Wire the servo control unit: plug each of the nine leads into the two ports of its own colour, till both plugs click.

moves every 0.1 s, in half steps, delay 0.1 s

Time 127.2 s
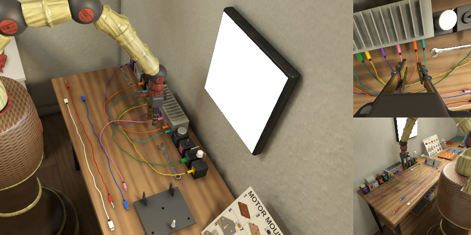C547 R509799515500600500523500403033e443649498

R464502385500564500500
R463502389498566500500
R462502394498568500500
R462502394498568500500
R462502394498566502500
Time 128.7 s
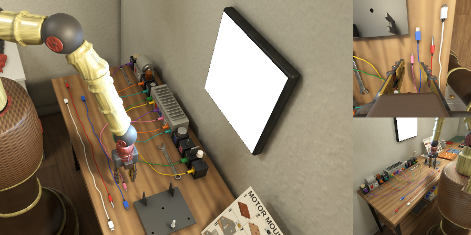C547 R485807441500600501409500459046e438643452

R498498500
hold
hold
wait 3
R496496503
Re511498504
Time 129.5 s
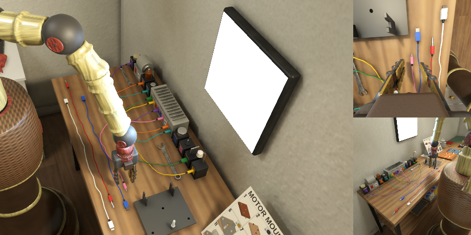C547 R485807441500600500409500459046e439644451

R496496503
hold
hold
R496506503500500500472
R497520505
R497528507500502500500
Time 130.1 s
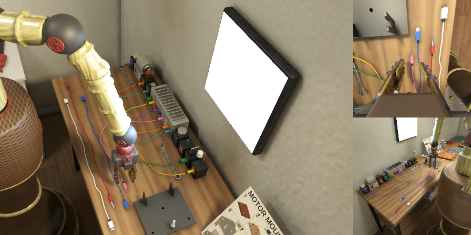C547 R484808442500600500409500459046e440644451

R499530506
R497530505
R496528503
R496520501
R498510500
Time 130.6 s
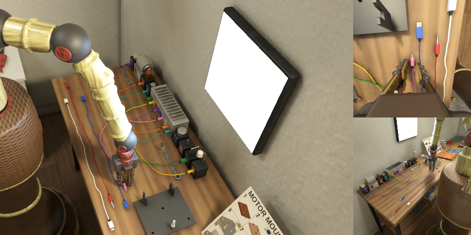C547 R484816443499600500409500459025e443651452

R498504500
R498502500500500498491
R496502501500500500491
R496502501500500500491
hold
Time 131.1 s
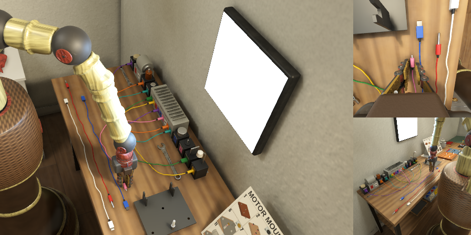C547 R484818443500600500409500459017e444653451

hold
R496502501500500500484
hold
hold
hold
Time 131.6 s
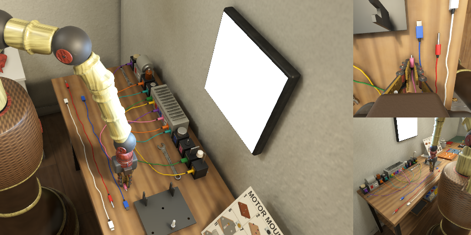C547 R484818443500600500409500459010e444653451

hold
hold
R496478501
R499456504500494500500
R516430517500472500500
R533420532500450500500
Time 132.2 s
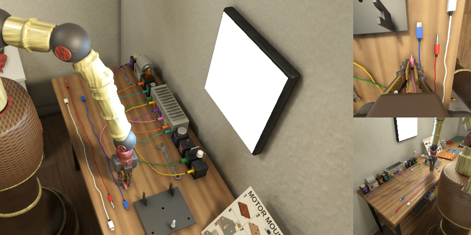C547 R484814443500600500409500458010e442649452

R553436548500436500500
R563464558500428500500
R568482562500426500500
R565488558500428500500
R563488556502428500500
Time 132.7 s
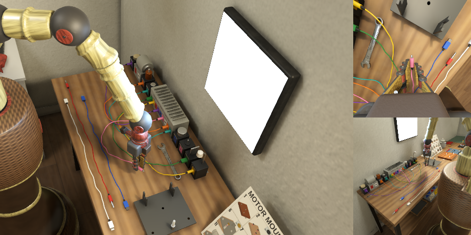C547 R499801456500600500449499414010e442644462

R561488557502428498500
R564488560502428498500
R566492562500430498500
R567502560500436498500
R563516556500444498500
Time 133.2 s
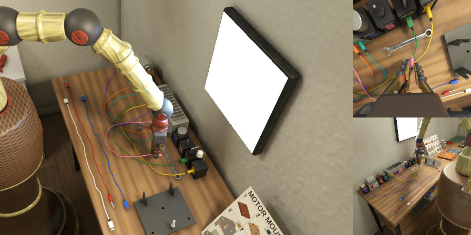C547 R517799472500600500514500401010e448650471

R545532542502464500500
R530542525502482498500
R519536512
R512520510
R507506507
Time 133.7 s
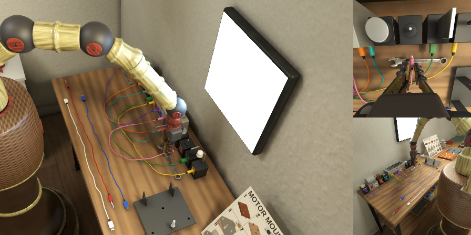C547 R530809482500600500543500410010e455664477

R503498505
R500496502500500500500
hold
hold
hold
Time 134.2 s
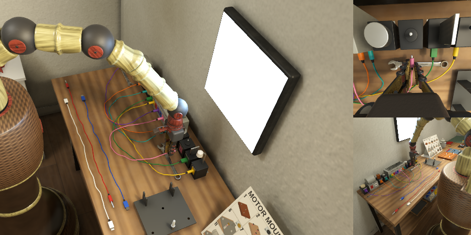C547 R532810483500600500543500410010e456667478

R505496503500498500500
R514494507
R516496509500498500500
R514496507
R512496508
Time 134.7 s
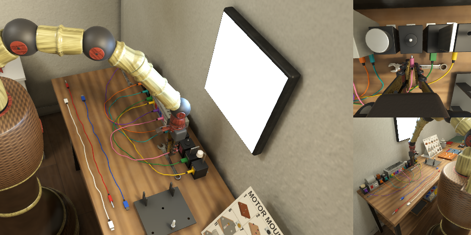C547 R534810483500600500544500410010e457669478

R516492509
R514492509500500498500
R516490509501500496500
R520488510
R523488512
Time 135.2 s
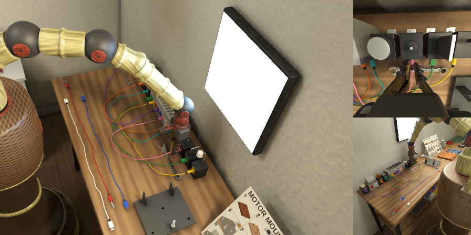C547 R537810485499600500545500410010e458672479

hold
hold
R507492505501500496510
R498494500499500496505
R496496499
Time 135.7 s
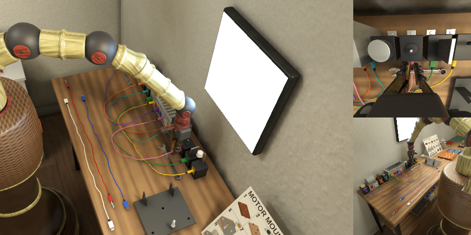C547 R538810486499600500545501411010e458673479

hold
hold
hold
hold
hold
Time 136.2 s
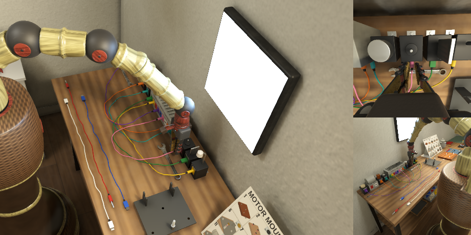C547 R538810485500600500545500411015e458671479

hold
R494478501
R484458501500500500531
R458444515500494500500
R429448533500486500500
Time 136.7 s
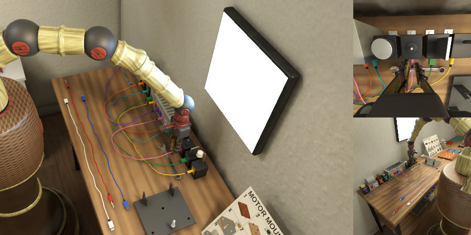C547 R538807485500600500545500411015e456667479

R411464553500476500500
R399486564500468502500
R396500569500464502500
R396502569500460502500
R396500569500456502500
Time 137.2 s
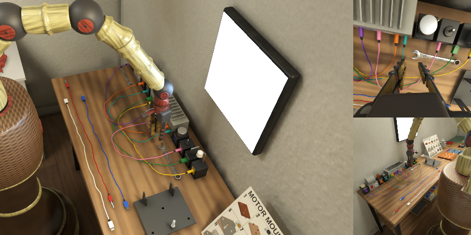C547 R514799499501600500565499424042e446649487

R395500567500454502500
R395500567500454502500
R395500567500452500500
R396500569500452500500
R395500567500452502500
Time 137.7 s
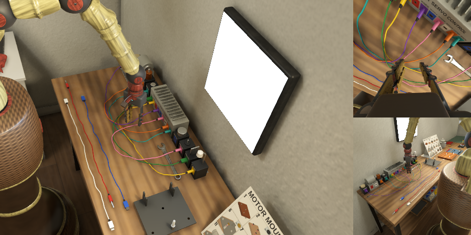C547 R485800518501600500591499458046e434640500

R397500566500452502500
R399500566500452502500
R397500566500452502500
R397500566502454502500
R397502564502458502500
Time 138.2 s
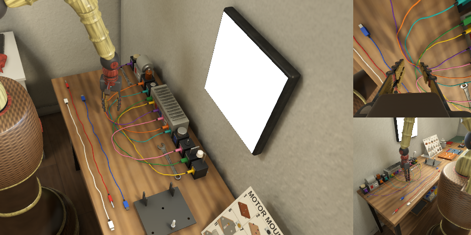C547 R457801537501600499600499503046e421635515

R399502564500462502500
R403502563500466502500
R408506558501470504500
R426512548503476504500
R445516538502484502500
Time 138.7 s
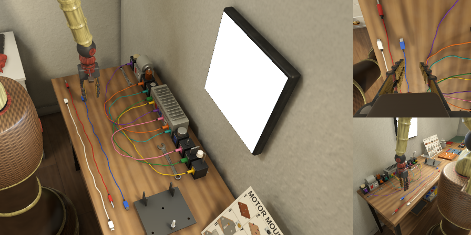C547 R430802555501600499593500538046e405634530

R460516525
R475512515502498502500
R489506506
hold
R499498496
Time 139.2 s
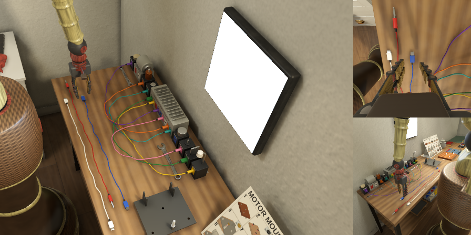C547 R420807562500600500589500545046e400637536

hold
hold
hold
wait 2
R501498496
hold
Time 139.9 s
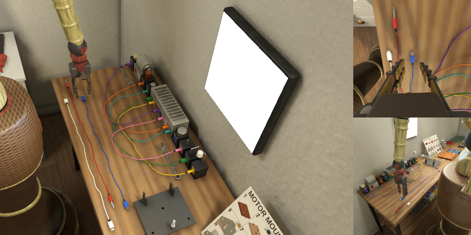C547 R420807562500600500589500545046e401638536

hold
R499496496
hold
R499498496500500500480
R499518496500502500500
R500538498500504500500
R500546498500504500500
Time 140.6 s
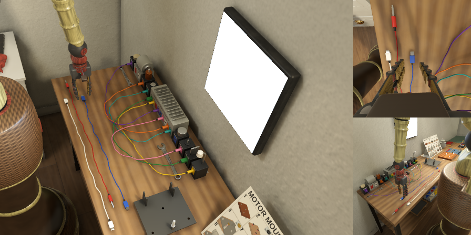C547 R420810561500600500590500544046e401639537

R502538500
R499526496
R499512496
R499504496
hold
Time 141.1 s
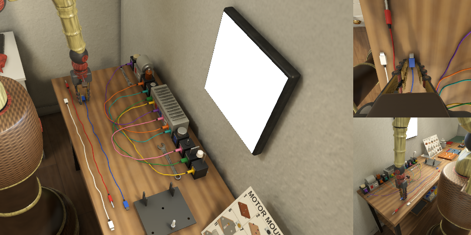C547 R421818562500600500590500543026e404647540

hold
hold
R499502496500500500490
R499502496500500500490
R499502496500500500490
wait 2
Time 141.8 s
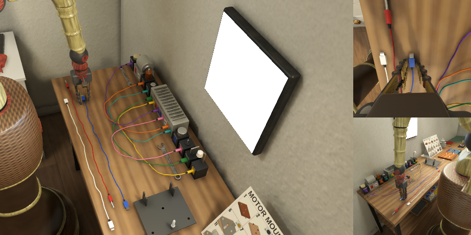C547 R421818562500600500590500543026e404648540

R497502496500500500490
R497502496500500500481
hold
hold
hold
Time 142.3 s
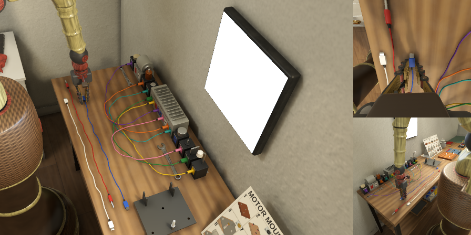C547 R421818562500600500590500543017e404648540

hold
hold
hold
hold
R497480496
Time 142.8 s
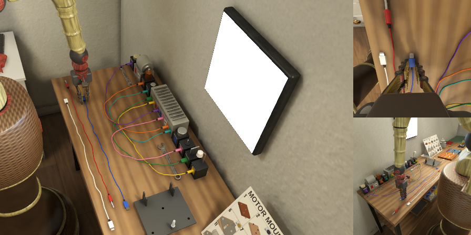C547 R421818562500600500590500543016e404648540

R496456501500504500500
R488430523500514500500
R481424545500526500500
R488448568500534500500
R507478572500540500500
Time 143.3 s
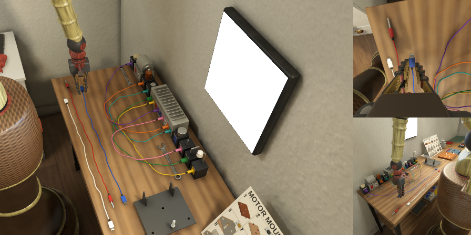C547 R418804568501600500595499530017e398638538

R552486524500546502500
R591480467502548502500
R607476433502552502500
R605476427500554498500
R605478433499554496500
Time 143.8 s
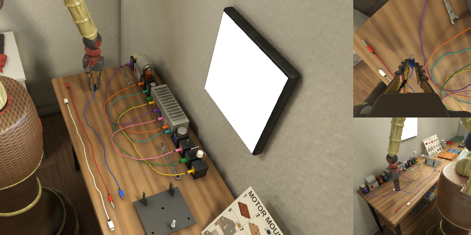C547 R438800567499600501599501485016e406636533

R604482440498554498500
R606488441498554498500
R610492440498554498500
R612496440500552498500
R612498440500550498500
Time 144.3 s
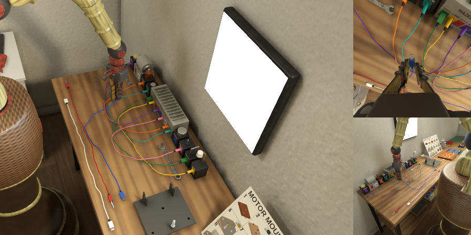C547 R467797550499600500578501438016e421638520

R611500442500546498500
R609502447499542496500
R598512451499534496500
R584524460500526498500
R558538476500518498500
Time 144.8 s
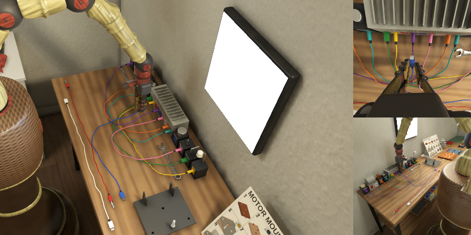C547 R496800536499600501549501413016e436646510

R537544490
R520536500500502498500
R515520505
R511508504500500498500
R505500503
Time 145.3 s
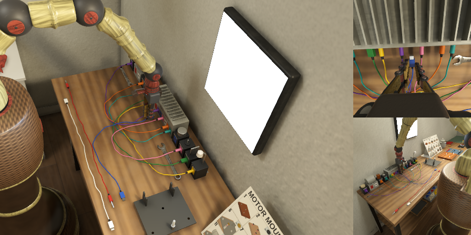C547 R505809535499600500543500410016e443658509

R502496502
hold
hold
R491480496
R480460494500498500500
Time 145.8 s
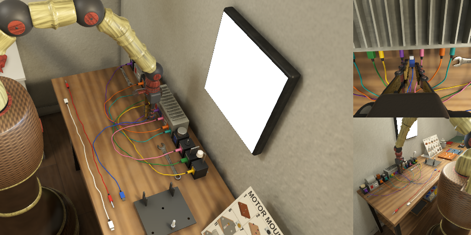C547 R506809535500600500543500410016e443659509

R458444496498492498500
R433442504496482499500
R414458518492468500500
R404478528490458500500
R401494535488452500500
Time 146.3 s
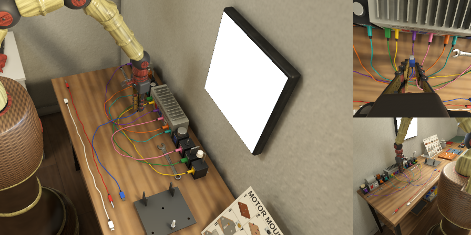C547 R489797537502600496559496419016e434644511

R401498537486446501500
R401500533484444503500
R401502533485442505500
R400504531485442507500
R400508531485442507500
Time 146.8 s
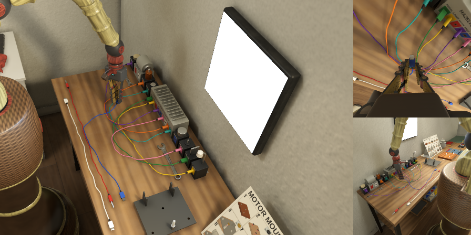C547 R462798547506599484591488461016e419639524

R402514530483444508500
R402518530484446510500
R405520532486450511500
R408522531486456511500
R422528528489466508500
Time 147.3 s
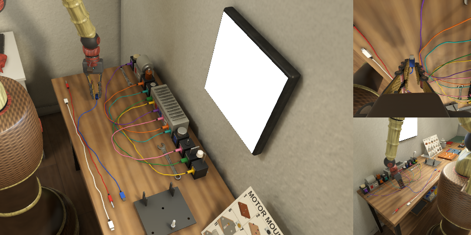C547 R438803556509596474599493508016e404641539

R438534527493474507500
R460536525497484505500
R475536519498494502500
R489528515
R494520509
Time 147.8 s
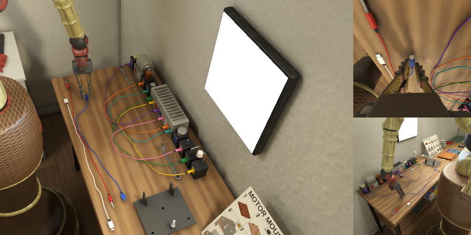C547 R424812564510594468595499530016e396650550

hold
R498500498502500500510
R499498496
hold
hold
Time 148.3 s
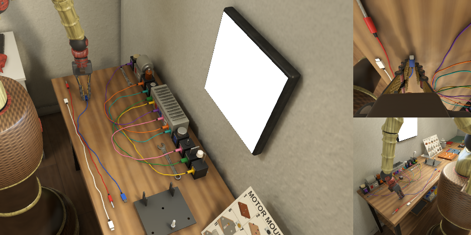C547 R423816565510595469595499530016e396653552

hold
hold
R500494498500500500521
R499488496504500501500
R499480496509500502500
